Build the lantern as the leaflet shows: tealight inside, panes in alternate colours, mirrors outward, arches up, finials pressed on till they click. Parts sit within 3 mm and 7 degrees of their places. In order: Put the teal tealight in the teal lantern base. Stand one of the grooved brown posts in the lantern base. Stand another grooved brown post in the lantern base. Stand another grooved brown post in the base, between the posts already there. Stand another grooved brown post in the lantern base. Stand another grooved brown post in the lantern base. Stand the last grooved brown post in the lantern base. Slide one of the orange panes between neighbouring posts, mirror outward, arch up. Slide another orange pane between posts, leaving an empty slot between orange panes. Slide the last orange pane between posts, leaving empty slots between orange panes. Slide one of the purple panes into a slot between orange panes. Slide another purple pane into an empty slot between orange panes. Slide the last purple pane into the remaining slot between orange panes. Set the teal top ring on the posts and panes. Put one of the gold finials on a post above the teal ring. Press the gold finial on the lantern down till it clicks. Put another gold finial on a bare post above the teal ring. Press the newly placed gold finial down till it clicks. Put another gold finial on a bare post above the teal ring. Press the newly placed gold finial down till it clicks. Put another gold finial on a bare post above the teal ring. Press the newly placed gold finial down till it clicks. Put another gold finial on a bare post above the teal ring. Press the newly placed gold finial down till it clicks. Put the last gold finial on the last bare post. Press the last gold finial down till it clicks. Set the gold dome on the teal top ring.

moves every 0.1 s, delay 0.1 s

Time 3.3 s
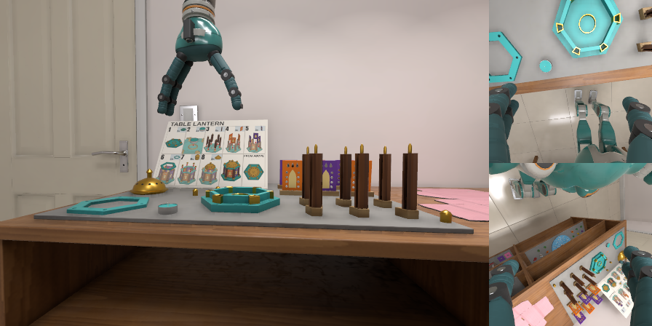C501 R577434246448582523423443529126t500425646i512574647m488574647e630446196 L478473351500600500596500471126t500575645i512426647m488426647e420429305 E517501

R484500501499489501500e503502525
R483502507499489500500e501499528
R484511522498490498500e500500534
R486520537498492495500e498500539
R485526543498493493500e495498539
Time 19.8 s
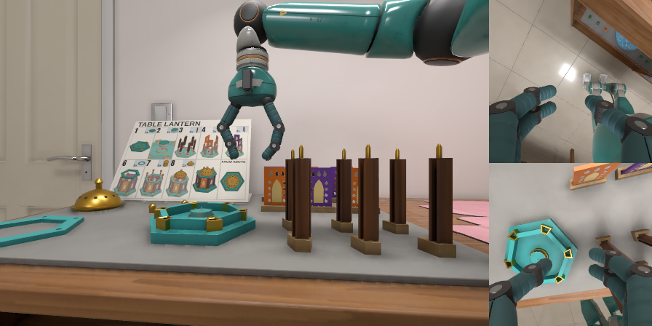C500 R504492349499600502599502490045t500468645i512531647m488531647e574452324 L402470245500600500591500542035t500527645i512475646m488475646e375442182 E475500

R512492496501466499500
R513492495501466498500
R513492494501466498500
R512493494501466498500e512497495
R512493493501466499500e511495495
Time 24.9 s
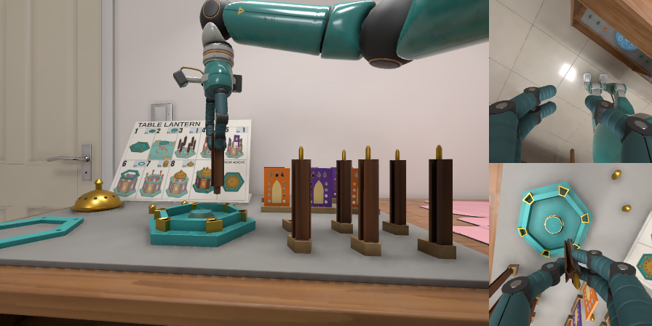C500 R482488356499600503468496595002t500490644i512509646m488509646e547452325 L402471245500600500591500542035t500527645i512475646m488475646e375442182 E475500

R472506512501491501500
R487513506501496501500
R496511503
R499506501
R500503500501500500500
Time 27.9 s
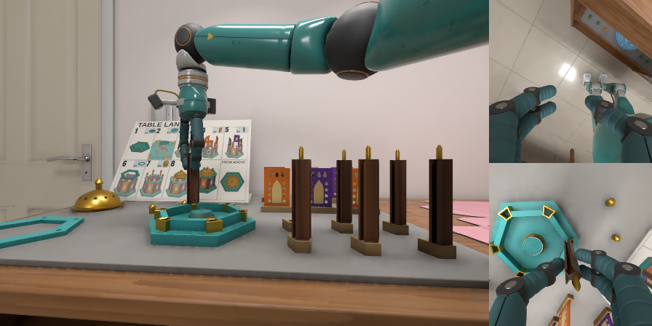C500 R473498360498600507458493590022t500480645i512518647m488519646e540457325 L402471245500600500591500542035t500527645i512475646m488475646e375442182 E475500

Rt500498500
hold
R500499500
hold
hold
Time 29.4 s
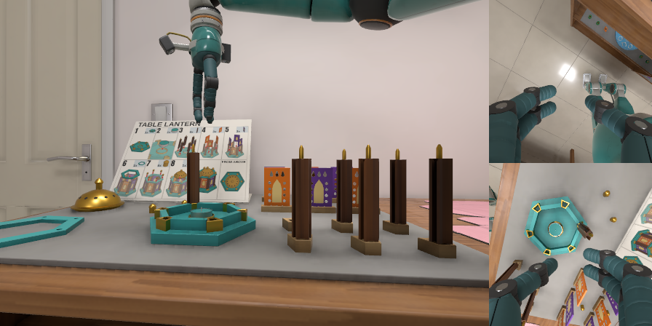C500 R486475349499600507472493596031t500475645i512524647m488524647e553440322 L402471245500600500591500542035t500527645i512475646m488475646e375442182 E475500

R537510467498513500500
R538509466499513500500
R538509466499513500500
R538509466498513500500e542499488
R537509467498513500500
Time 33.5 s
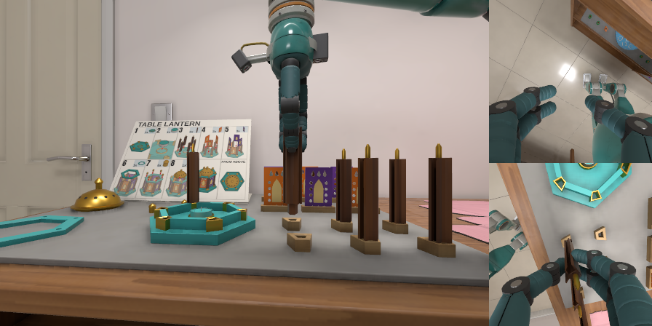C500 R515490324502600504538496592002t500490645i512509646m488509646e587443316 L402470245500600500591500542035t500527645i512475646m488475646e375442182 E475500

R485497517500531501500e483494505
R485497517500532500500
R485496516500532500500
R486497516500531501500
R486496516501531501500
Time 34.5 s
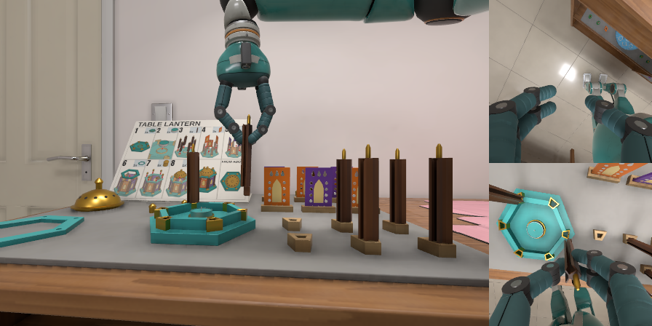C500 R499487342504600500600496500002t500490645i512509646m488509646e567439321 L402470245500600500591500542035t500527645i512475646m488475646e375442182 E475500

R495513505501509500500
R499511501
R500505500500501500500
hold
hold
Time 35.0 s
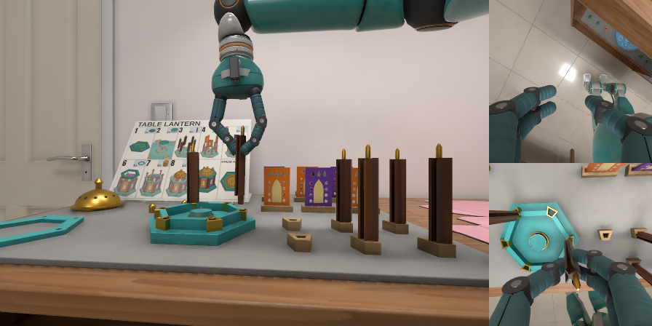C500 R498491343504600500600496491002t500490645i512509646m488509646e566441321 L402470245500600500591500542035t500527645i512475646m488475646e375442182 E475500

hold
R500502500
R500504500499499499500
R500505500498499498500
R499506500499500498500
R499506500
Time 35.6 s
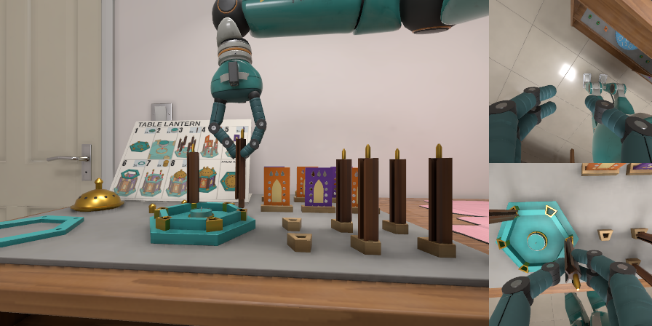C500 R498493343506600498599494492002t500490645i512509646m488509646e565442322 L402470245500600500591500542035t500527645i512475646m488475646e375442182 E475500

R500505500
R500505500
R500506500
R500506500
R500505500
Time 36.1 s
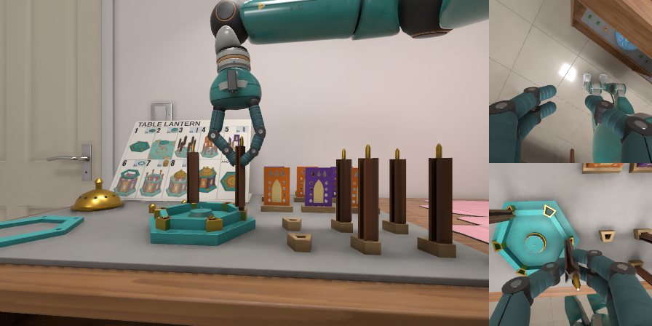C500 R498496343507600499599493492002t500490645i512509646m488509646e565443322 L402470245500600500591500542035t500527645i512475646m488475646e375442182 E475500

R500505500
R500504500
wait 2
Rt500519490i500485493m500484493
Rt500506497i500495498m500495498
Rt500499500i500501500m500501500
Rt500498500i500502500m500502500
Rt500497500i500503500m500503500
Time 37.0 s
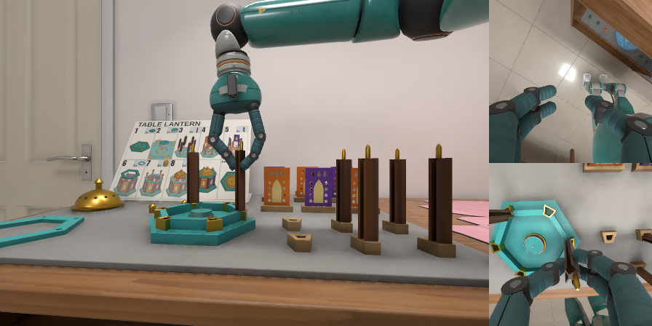C500 R498497343506600499599494492005t500488645i512511646m488510647e565444323 L402470245500600500591500542035t500527645i512475646m488475646e375442182 E475500

Rt500496500i500504500m500505500
Rt500486500i500513500m500514499
Rt500488500i500511500m500512500
Rt500492500m500508500
hold
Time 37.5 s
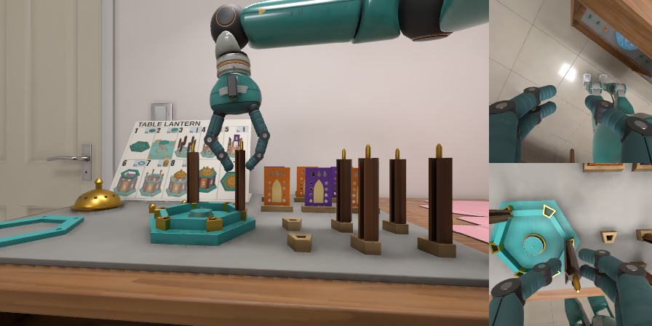C500 R498498343506600499599493492029t500476645i512522646m488522646e565444323 L402470245500600500591500542035t500527645i512475646m488475646e375442182 E475500

hold
R500499500
hold
R500499500
R500497500
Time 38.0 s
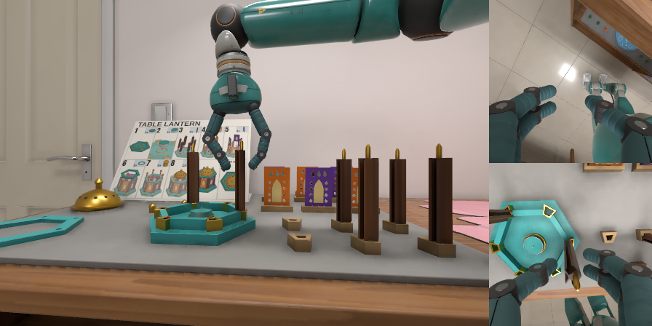C500 R498498343506600499599493492031t500475645i512524646m488523647e565444323 L402470245500600500591500542035t500527645i512475646m488475646e375442182 E475500

R500489500
R500478500
R500463500500499500500e496484494
R504455500500496500500e497480492
R516463498499485500500
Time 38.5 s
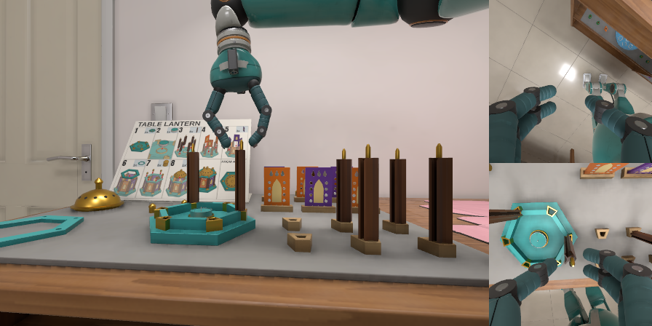C500 R498483343506600499600494495031t500475645i512524646m488523647e564437320 L402470245500600500591500542035t500527645i512475646m488475646e375442182 E475500

R527476497499473501500
R533489497499468501500
R534498497500467500500
R533503497500466500500
R533506497499466500500
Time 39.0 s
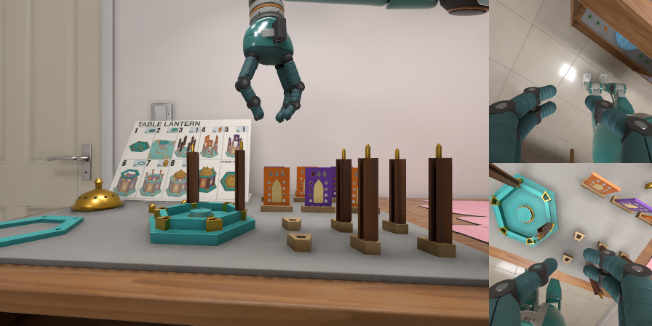C500 R515477341505600501586495551031t500475645i512524646m488523647e580439317 L402470245500600500591500542035t500527645i512475646m488475646e375442182 E475500

R534507497499466500500
R534508496500466500500e534506486
R533507496500466500500
R533507497500466500500
R532509497500467500500
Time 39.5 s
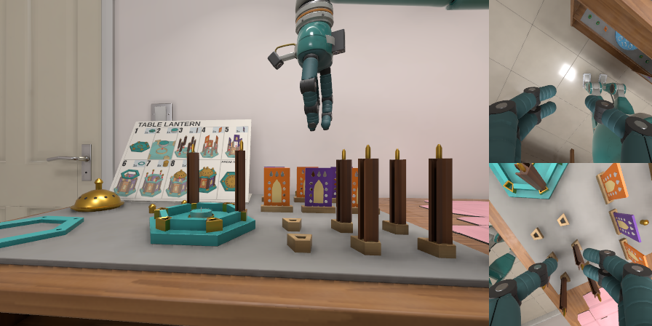C500 R533481339503600504538495592031t500475645i512524646m488523647e598443310 L402470245500600500591500542035t500527645i512475646m488475646e375442182 E475500

R529511497500471500500
R518516498500482499500
R507519500500493499500
R501512500500498500500
R500504500
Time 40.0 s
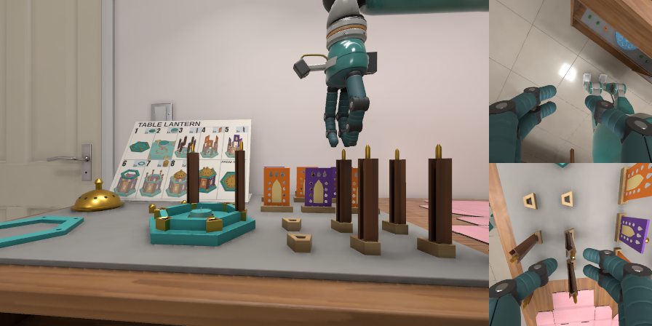C500 R542489338502600505510495599031t500475645i512524646m488523647e606447304 L402470245500600500591500542035t500527645i512475646m488475646e375442182 E475500

hold
hold
R499507500t500504500i500495500m500496500
R498514501
R499520501t500502500i500499500m500499500
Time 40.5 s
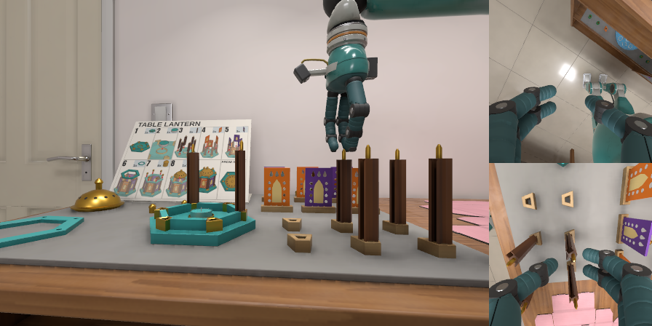C500 R541492339502600505510495599026t500478645i512521646m488521647e606447304 L402470245500600500591500542035t500527645i512475646m488475646e375442182 E475500

R500523500t500506498i500495498m500494498
R500522500t500501500i500499500m500499500
R500516501t500506499i500495499m500495499
R500509500t500510497i500492498m500492498
Rt500498501i500501501m500501501
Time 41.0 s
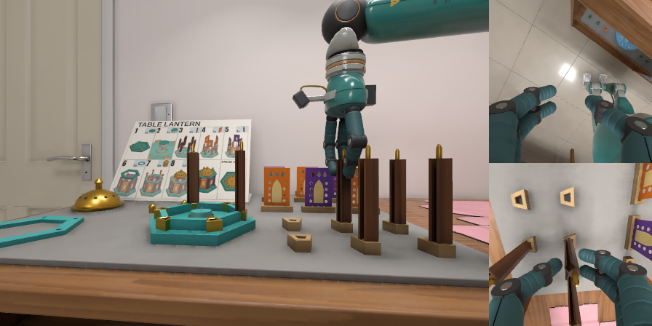C500 R541501339502600505510495599015t500484644i512516645m488516645e607449304 L402470245500600500591500542035t500527645i512475646m488475646e375442182 E475500

Rt500496501m500503501
R500500500
Rt500502501i500497500m500497500
Rt500503501i500495500m500496500
hold
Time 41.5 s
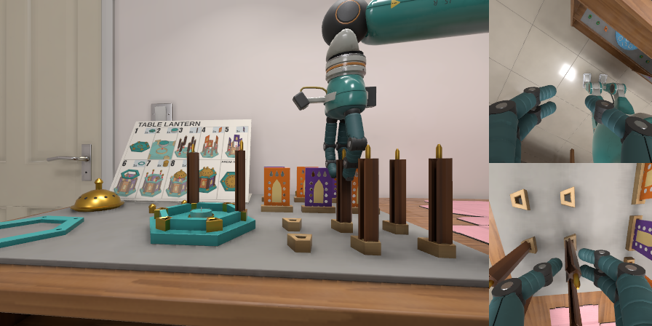C500 R541501339502600505510495599016t500483645i512515646m488516646e607449304 L402470245500600500591500542035t500527645i512475646m488475646e375442182 E475500

Rt500505500i500495500m500496500
Rt500505500i500495500m500496500
Rt500505500i500495500m500496500
Rt500505500i500495500m500496500
Rt500501500i500499500m500500501
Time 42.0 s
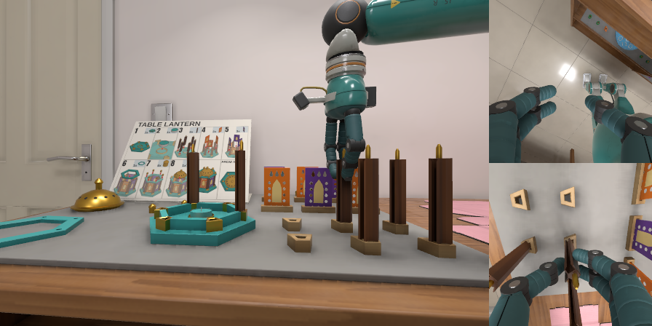C500 R541501339502600505510495599006t500488646i512510647m488511647e607449304 L402470245500600500591500542035t500527645i512475646m488475646e375442182 E475500

Rt500511495i500492496m500492497
Rt500521488i500483491m500484492
R500499500t500528482i500477487m500478488
R500492500t500527483i500478488
R499483500t500526484i500478489
R495477502499502500500e493492503
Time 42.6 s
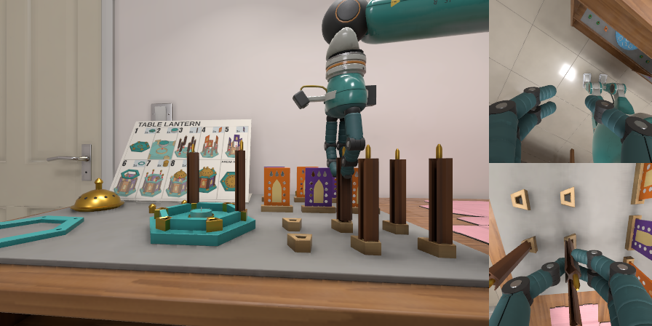C500 R541499339502600505510495599002t500491644i512509646m488509646e607449305 L402470245500600500591500542035t500527645i512475646m488475646e375442182 E475500

R487476505499504500500
R473481510500507500500
R460488516500511500500
R455493518500513500500
R454493518500514500500
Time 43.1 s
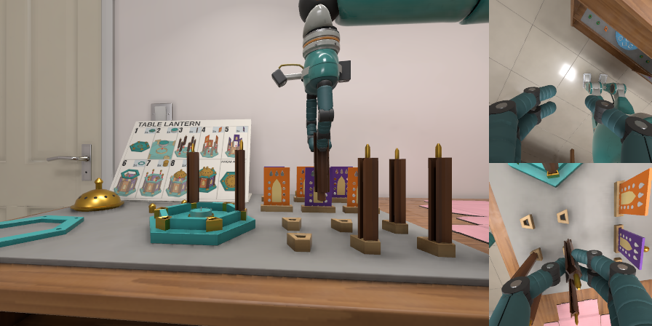C500 R528489344502600503523496597002t500491644i512509646m488509646e591445315 L402470245500600500591500542035t500527645i512475646m488475646e375442182 E475500

R454493517500514500500
R455493517500514500500
R454493518501514501500e451492511
R455494517501513501500
R459500516501512500500
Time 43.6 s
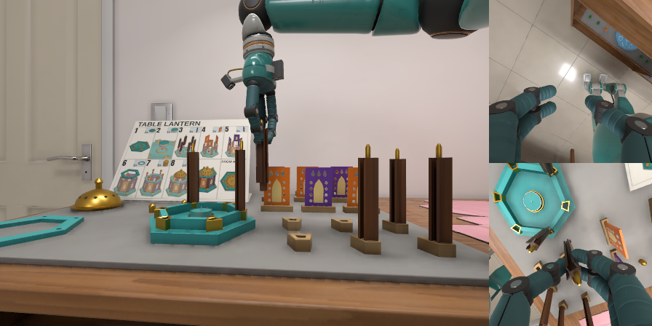C500 R503485354503600503548496587001t500491644i512509646m488510646e564442322 L402470245500600500591500542035t500527645i512475646m488475646e375442182 E475500

R465508513500510500500
R480515508500506500500t500525486i500477488
R494518503
R500513500
R501506500501500501500
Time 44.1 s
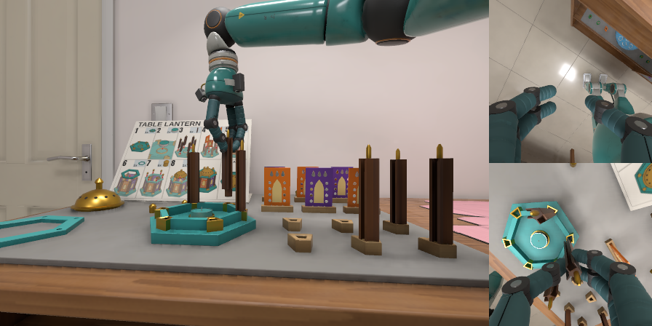C500 R490491358504600502559496581001t500491644i512509646m488509646e554446324 L402470245500600500591500542035t500527645i512475646m488475646e375442182 E475500

hold
hold
hold
hold
R499500499503499500500
R499501498505498500500
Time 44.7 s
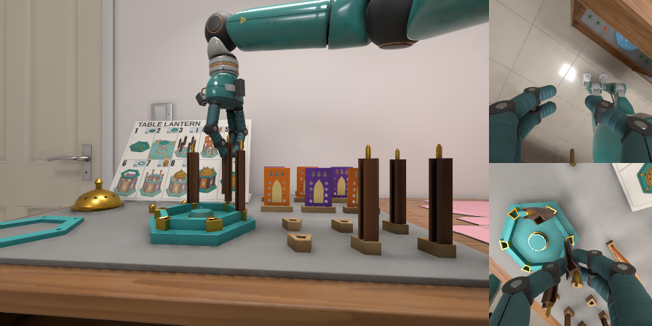C500 R490492359503600503559496581001t500491644i512509646m488509646e555446324 L402470245500600500591500542035t500527645i512475646m488475646e375442182 E475500

R499502498504499500500
R500503499
R500504500
R500505500
R500505500
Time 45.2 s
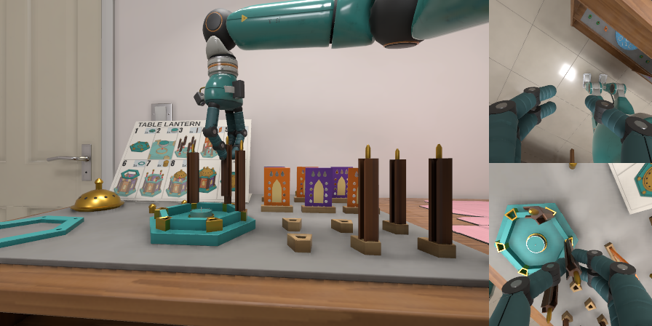C500 R490493358503600508558492581001t500491644i512509646m488509646e556446324 L402470245500600500591500542035t500527645i512475646m488475646e375442182 E475500

R500505500
R500505500
R500505500
R500505500t500524486i500476487m500479489
R500504500
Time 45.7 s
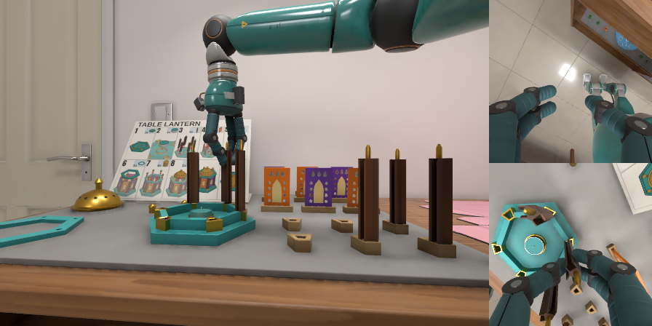C500 R490496358503600508558492581001t500491644i512509646m488509646e556447325 L402470245500600500591500542035t500527645i512475646m488475646e375442182 E475500

R500502500
R500502500
hold
hold
R500500500
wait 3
Rt500515493i500485493m500487494
R500501500t500503499i500497499m500498499
Rt500499500i500501500m500501500
Rt500498500i500502500m500502500
Rt500497500i500503500m500503500
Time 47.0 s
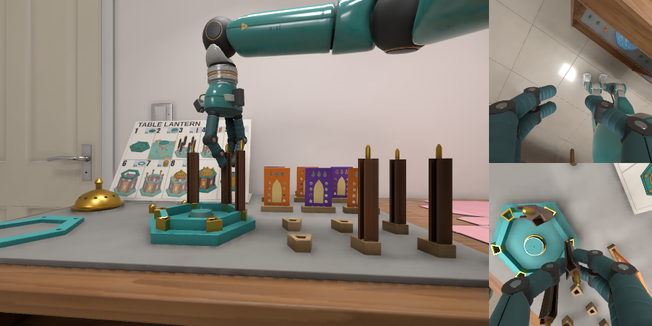C500 R490496358503600508558492581005t500489645i512511647m488511646e556447325 L402470245500600500591500542035t500527645i512475646m488475646e375442182 E475500

Rt500494500i500507500m500506500
Rt500486500i500514499m500513500
Rt500488500i500511499m500510500
Ri500507500
hold
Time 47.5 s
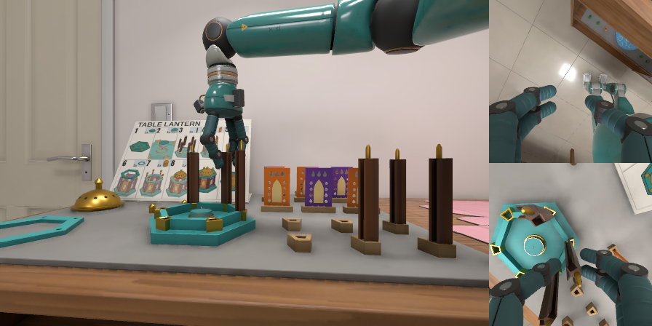C500 R490497358503600508558492581030t500476645i512523646m488522646e557448325 L402470245500600500591500542035t500527645i512475646m488475646e375442182 E475500

Rt500500501
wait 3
R500496500
R500488500
R500478500
R501467499
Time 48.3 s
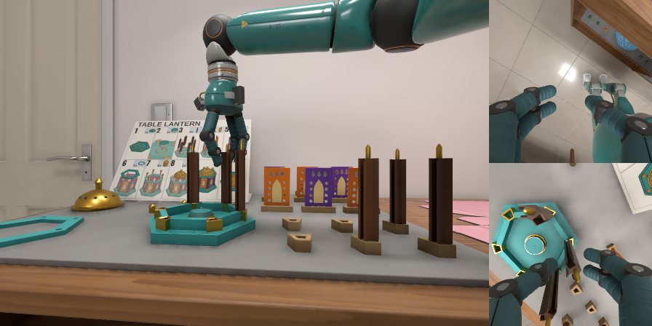C500 R490493358503600508558492581032t500475646i512524647m488524646e556445324 L402470245500600500591500542035t500527645i512475646m488475646e375442182 E475500

R506463494500498499500
R518471484500494499500
R530484476499491499500
R538495471499489499500
R539502469499488500500
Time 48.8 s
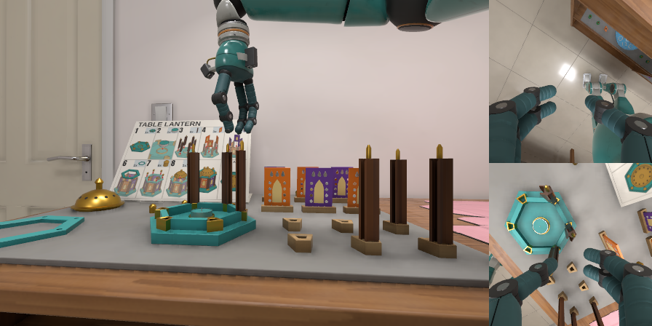C500 R500479350503600508549491587032t500475646i512524647m488524646e568440321 L402470245500600500591500542035t500527645i512475646m488475646e375442182 E475500

R538504468498488500500e547500487
R538503468498488499500
R539503467498489499500
R539504468498489499500
R539504469498488499500
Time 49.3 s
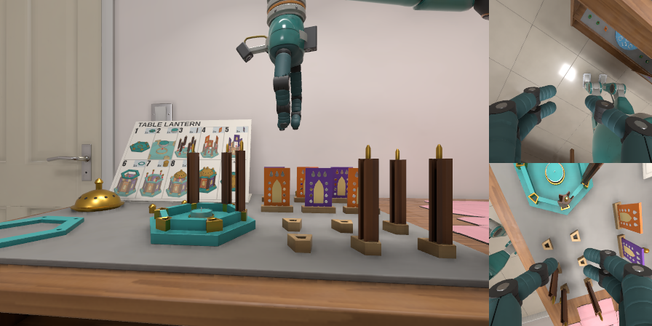C500 R521481332502600507529493595032t500475646i512524647m488524646e593442312 L402470245500600500591500542035t500527645i512475646m488475646e375442182 E475500

R538505469498488499500
R535507471499489499500
R529510476499492500500
R515515488499496500500
R504516497
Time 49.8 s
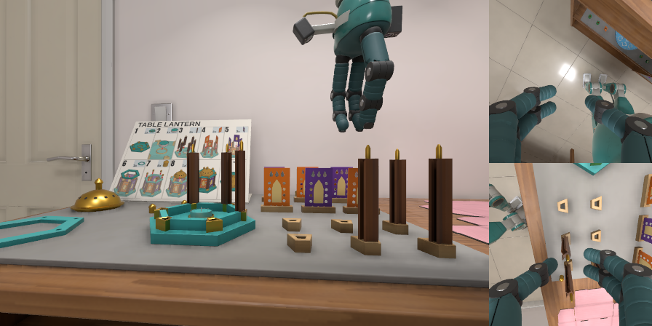C500 R539485318501600506511494599032t500475646i512524647m488524646e610445300 L402470245500600500591500542035t500527645i512475646m488475646e375442182 E475500

hold
hold
R500500500
hold
R500503500t500505500i500495500m500496501
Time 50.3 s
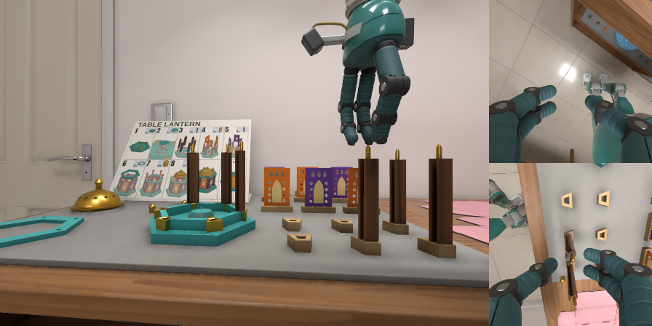C500 R539489317501600506510494599032t500475646i512524647m488524646e610446300 L402470245500600500591500542035t500527645i512475646m488475646e375442182 E475500

R500509500499500500500
R500516500t500501500i500498500m500499500
R500521500t500506498i500496499m500496499
R500523500t500501500i500499500m500498500
R500520501
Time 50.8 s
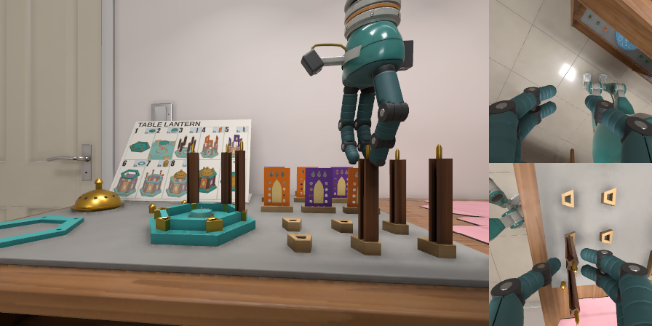C500 R539498317502600505510495599021t500482645i512519646m488519646e611447300 L402470245500600500591500542035t500527645i512475646m488475646e375442182 E475500

R500515500
Rt500499500
R500502500
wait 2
Rt500505500i500495500m500494500
hold
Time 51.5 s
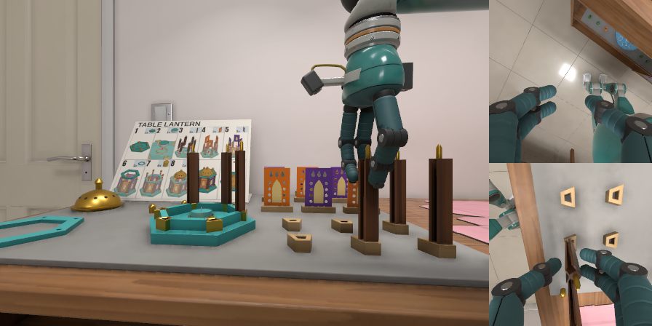C500 R539502317501600505510495599022t500480645i512520647m488519647e611448300 L402470245500600500591500542035t500527645i512475646m488475646e375442182 E475500

Rt500505500i500495500m500494500
Rt500505500i500495500m500494500
Rt500505500i500495500m500494500
Rt500505500i500495500m500494500
Rt500500499i500495500m500498499
